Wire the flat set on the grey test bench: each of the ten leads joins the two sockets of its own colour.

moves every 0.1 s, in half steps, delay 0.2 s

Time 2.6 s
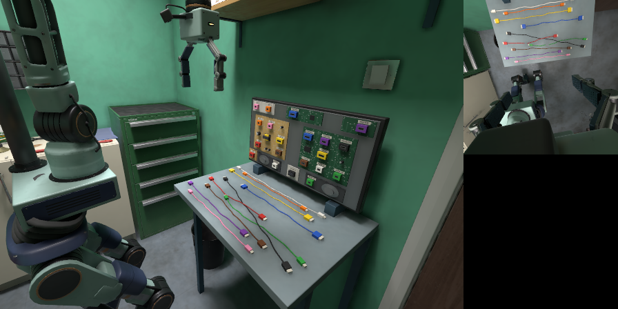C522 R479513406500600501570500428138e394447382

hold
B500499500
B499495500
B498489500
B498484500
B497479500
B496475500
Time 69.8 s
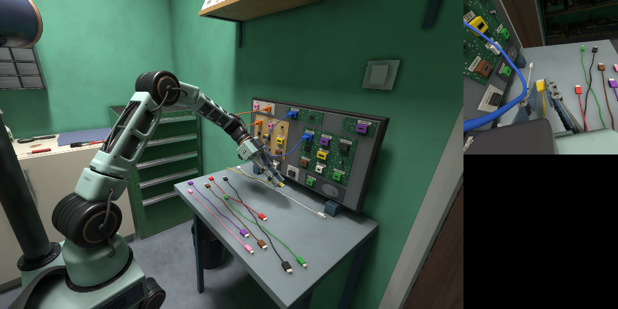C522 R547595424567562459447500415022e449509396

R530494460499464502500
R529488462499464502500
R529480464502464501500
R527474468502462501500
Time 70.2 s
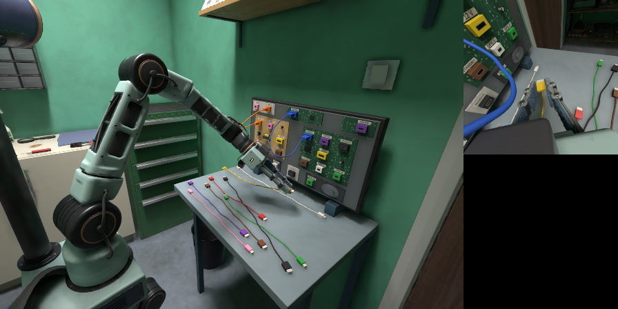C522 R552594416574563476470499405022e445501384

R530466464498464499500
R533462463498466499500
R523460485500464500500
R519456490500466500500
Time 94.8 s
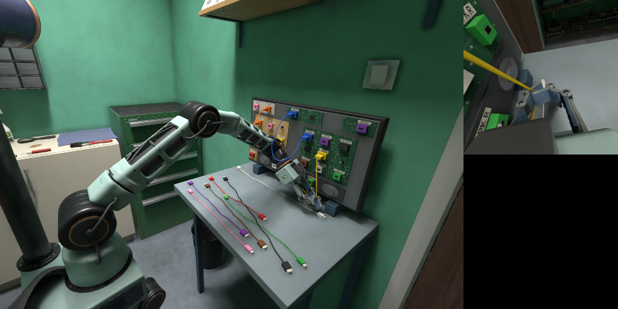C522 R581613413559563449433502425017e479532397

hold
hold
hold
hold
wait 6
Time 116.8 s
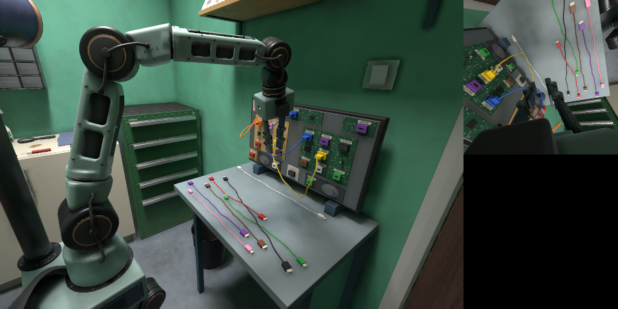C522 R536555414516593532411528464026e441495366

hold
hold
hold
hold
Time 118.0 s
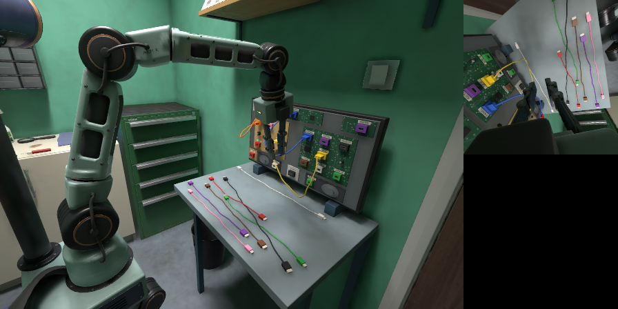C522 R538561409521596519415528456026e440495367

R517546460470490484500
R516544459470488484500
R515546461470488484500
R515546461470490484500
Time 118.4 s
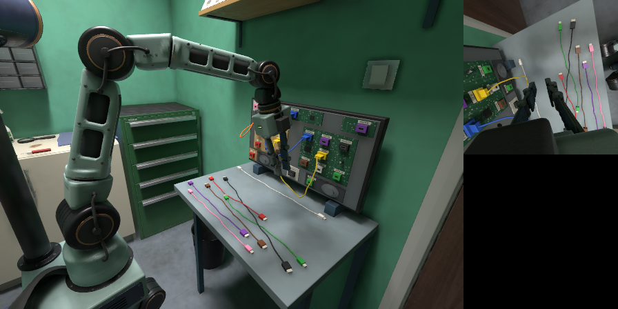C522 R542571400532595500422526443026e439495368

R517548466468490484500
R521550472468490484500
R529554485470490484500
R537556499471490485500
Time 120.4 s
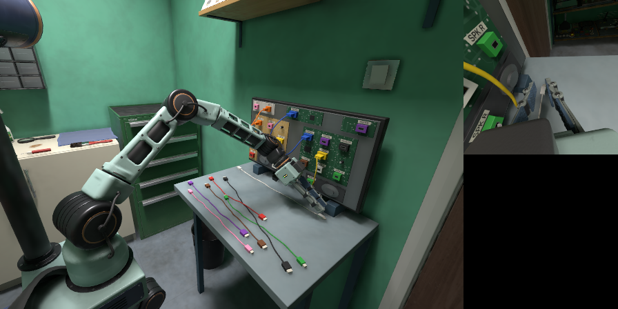C522 R580608409565562456444500417026e462527409

hold
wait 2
R500508500
R500520500500498500500
R500528500
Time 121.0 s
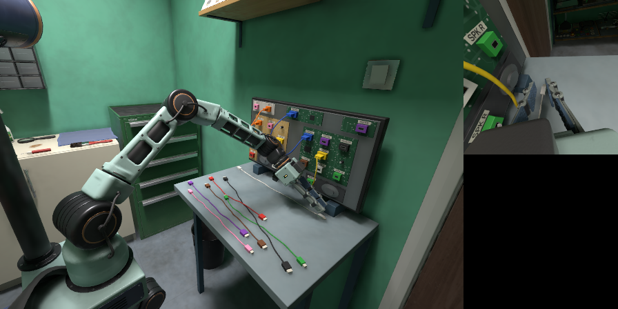C522 R580608409565562457445500417026e462527409

R500528500500498500500
R501522498500498500500
R500514500
R500506500
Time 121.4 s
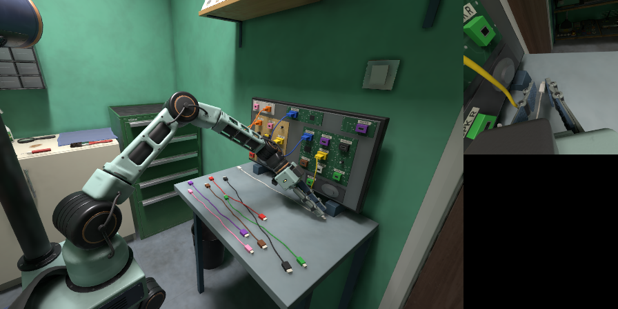C522 R580614409566562458446500416026e462529411

hold
hold
R500498500500500500474
hold
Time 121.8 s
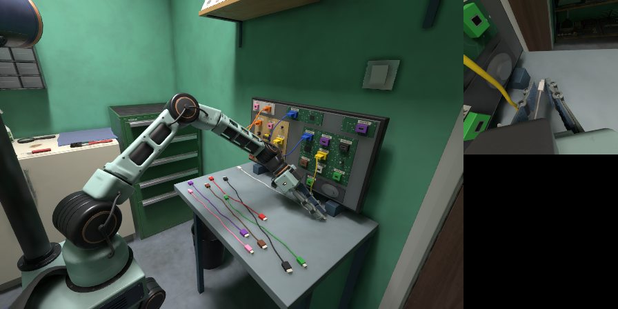C522 R580615409566562458446500416026e462530411

hold
hold
hold
hold
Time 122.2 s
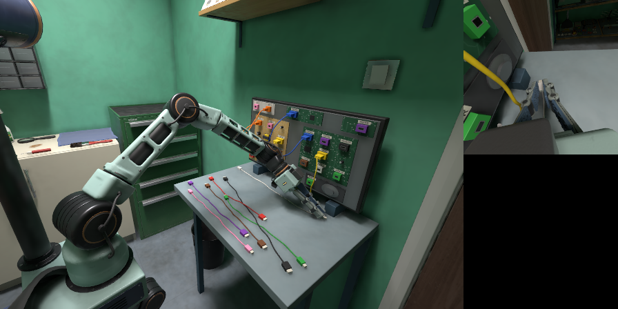C522 R580615409566562458446500416012e462530411

hold
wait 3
R486484492500498500500
R470464484501496503500
R453452478505488510500
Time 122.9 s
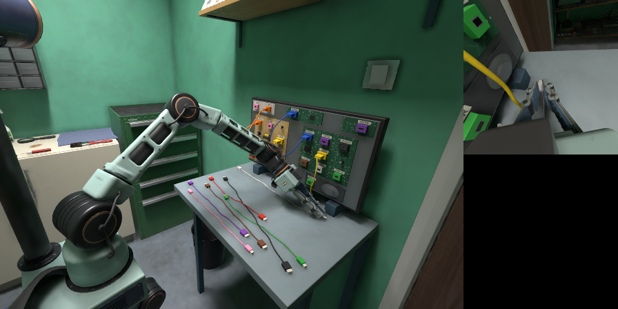C522 R579614409567562458447500415012e461528411

R444454473507480515500
R441454469508474518500
R442458474507472520500
R453464484504470518500
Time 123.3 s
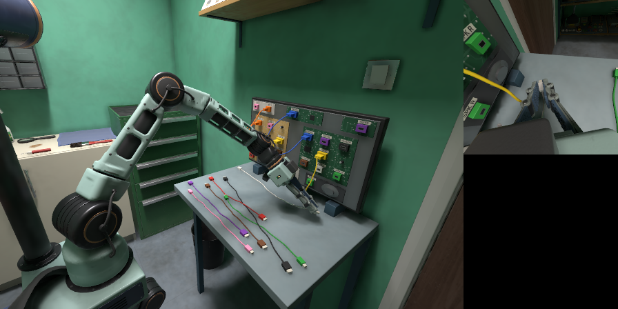C522 R568604403566569471459500409012e451511397

R467466496501466515500
R477468504500464513500
R482468508500464511500
R485468511500464511500
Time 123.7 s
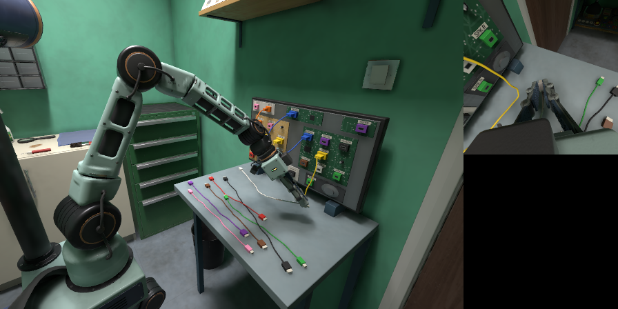C522 R559596401563577488484498401012e446500379

R487468512500464511500
R486470514500464511500
R484470513500464511500
R486468514499462508500
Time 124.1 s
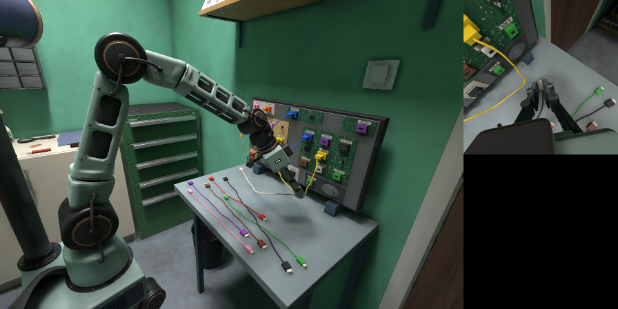C522 R556589404558582504511498401012e443496368

R490468515500462506500
R496470522502464505500
R506472530504464500500
R522474545509468486500
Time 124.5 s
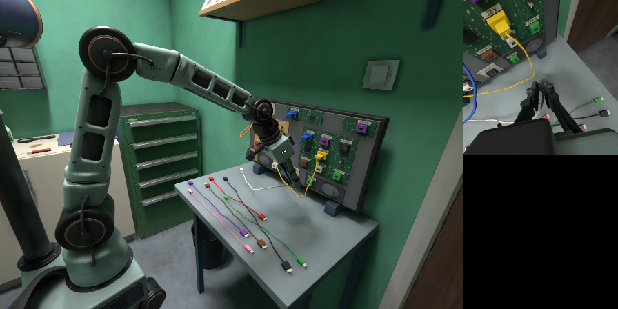C522 R554582408550584519537499407012e443495362

R533480553514472480500
R543488555515478476500
R549494551515486476500
R543502540511492481500
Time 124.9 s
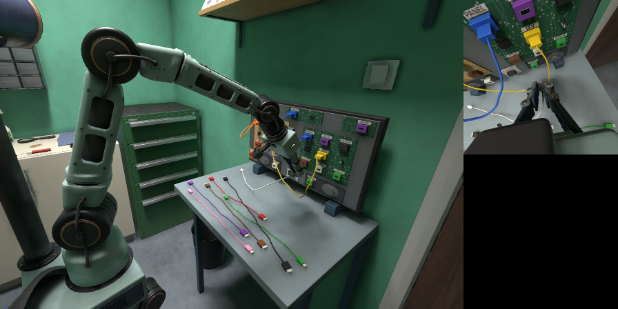C522 R561578418554575537556501417012e447496360

R531504525507496488500
R521504506505500493500
R514502490
R513500482
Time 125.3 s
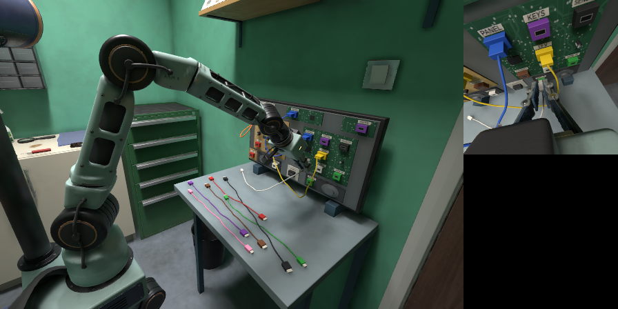C522 R568578424560567543559500419012e452498359

R513500482
R511500483
R506500483
hold
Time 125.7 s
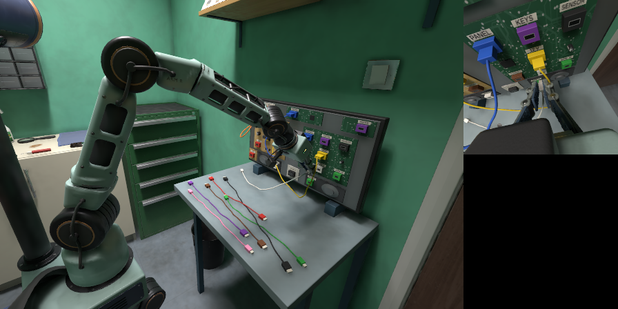C522 R571578420560567544558500419012e454499357

hold
hold
hold
hold
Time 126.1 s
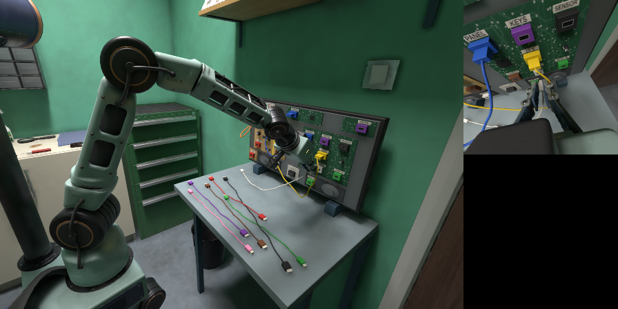C522 R571578419560567543558500419012e454499357

hold
hold
R507498503501498496500
R514496508503498493500
R518498509505500493500
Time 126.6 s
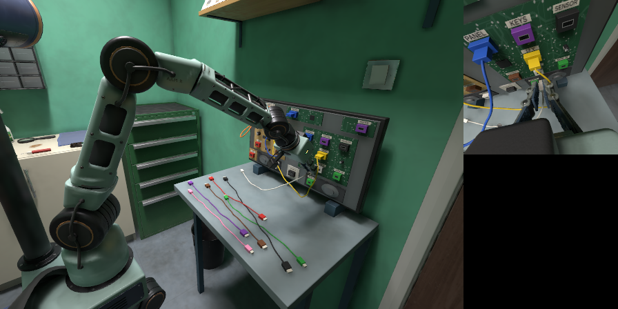C522 R571578419561567544559500419012e455499356

R515498512
R515498510501500498500
R514500509
R509500505
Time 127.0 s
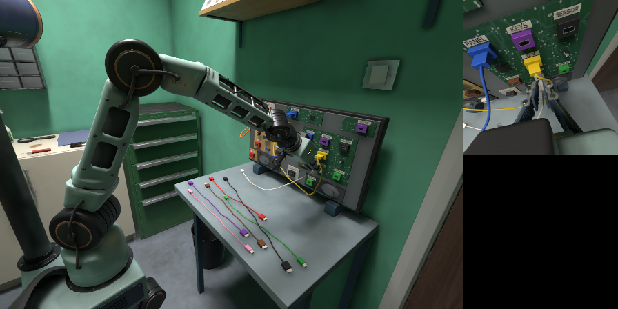C522 R575578421563563545559499419012e457500356

hold
hold
R503500503
R510500508
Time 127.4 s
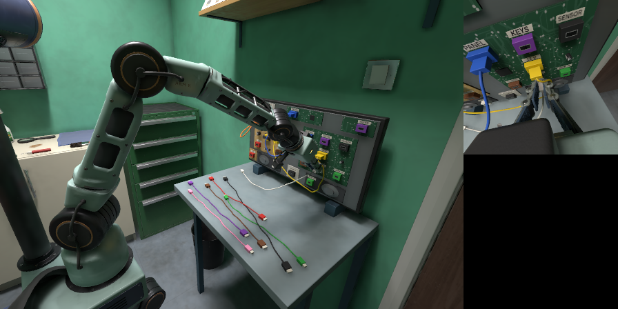C522 R576578422563564545559499419012e458500357

R515500512
R520500514
R525502518
hold
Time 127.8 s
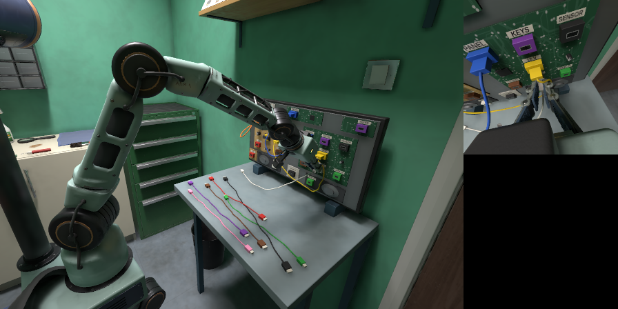C522 R576578422562565545559499419012e459501358

hold
R511500506
R504500501
R498500499
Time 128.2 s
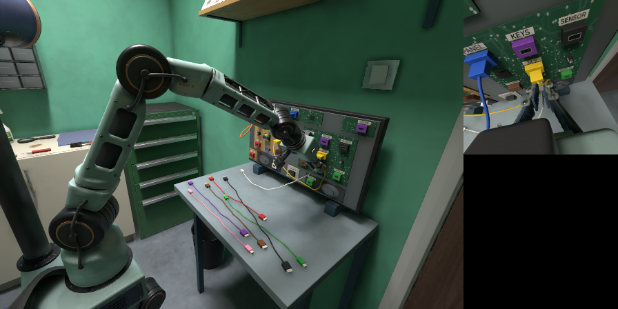C522 R577578423562565545559499419012e459501359

R495500496
hold
hold
R499500497500500500512
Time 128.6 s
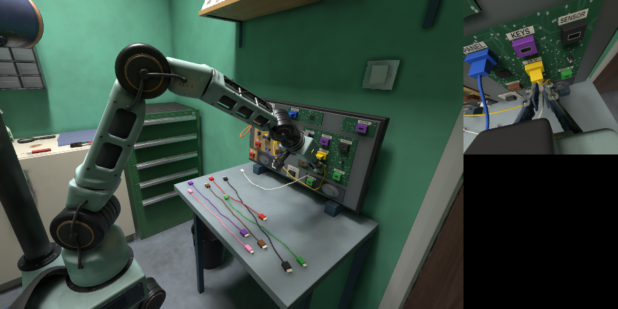C522 R577578423563563545559499419012e459501357

R501500498
hold
hold
hold
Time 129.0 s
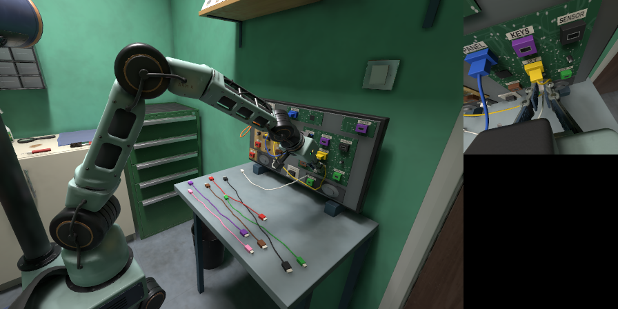C522 R577578423563563545559499419023e459501357

hold
hold
R480486486
R457472471
R437464468
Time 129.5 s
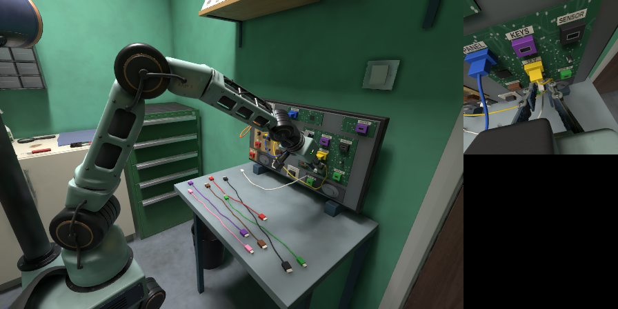C522 R574576421563563545559499419024e457500356

R427474477499496502503
R418500503497486501500
R416528530495474502500
R417538546494466504500
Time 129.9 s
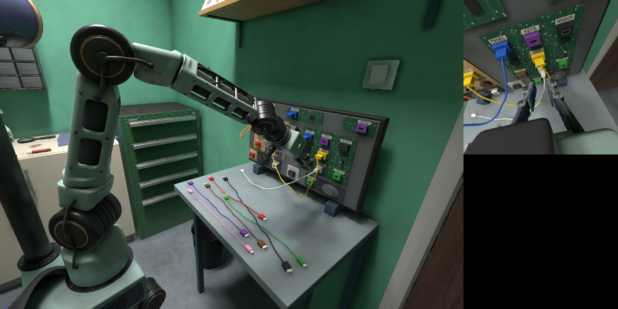C522 R558573419560563549564498423027e443494352

R416532547496464505500
R419528544497464503500
R420524542495462502500
R424518542494462504500
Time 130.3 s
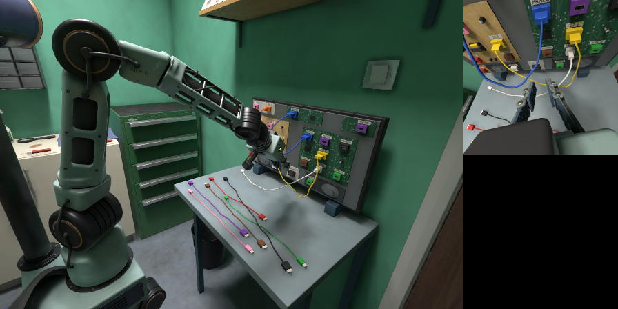C522 R542580427546566559580497440027e440494351

R424514542494464504500
R426510543495464502500
R426506543495464502500
R430502544495464502500
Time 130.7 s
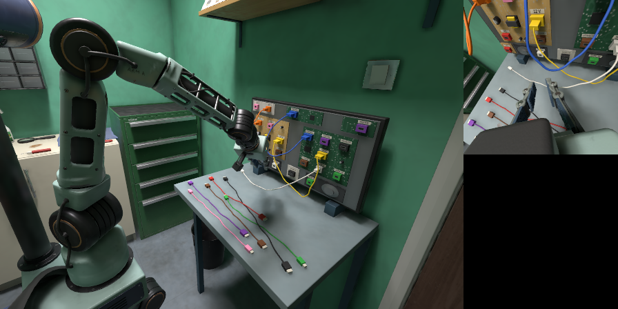C522 R525583437528570566593496464027e438493352

R430496549497462503500
R433490552497464503500
R433484558495464502500
R436476568495464502500e537510505
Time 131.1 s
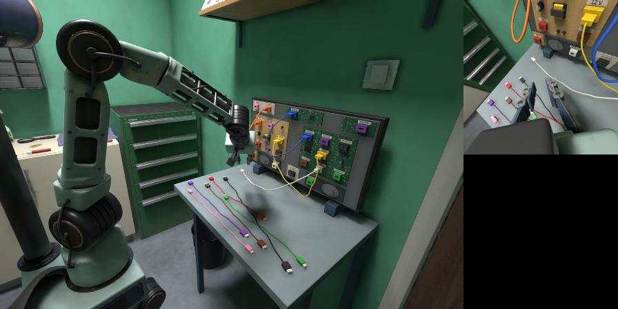C522 R510582447508572569600497491027e440494353

R442472574497464503500e548514509
R454468581497466503500
R468470586497470503500
R495492581497480501500
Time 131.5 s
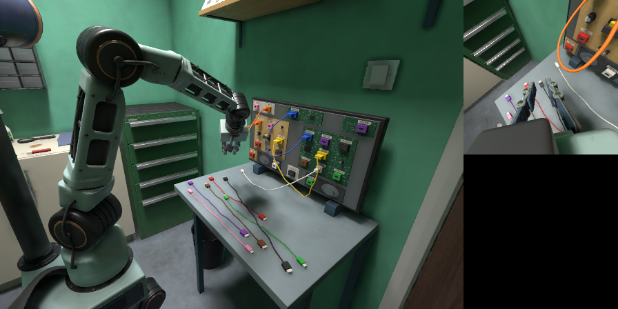C522 R497576463489575565598499518027e449497356

R520522572500490500500
R538552559502496501500
R550572544
R554580539
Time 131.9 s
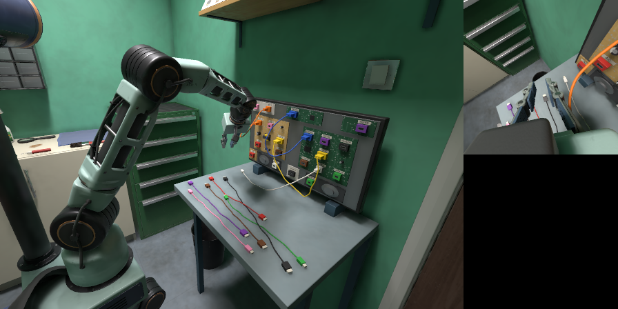C522 R500580479481576562596500529027e465505366

R554582538
R551580536
R547572533
R537556527
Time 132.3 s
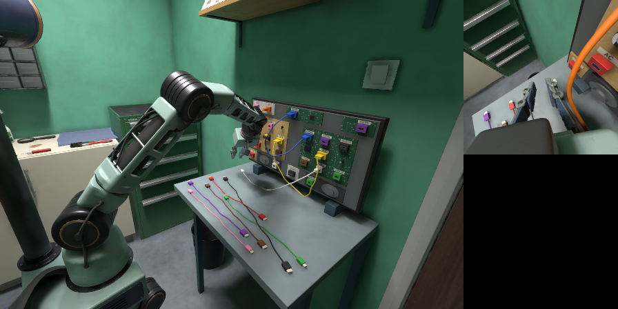C522 R511598488481576562596501529027e479518375

R527540519
R514520509
R506506502
hold
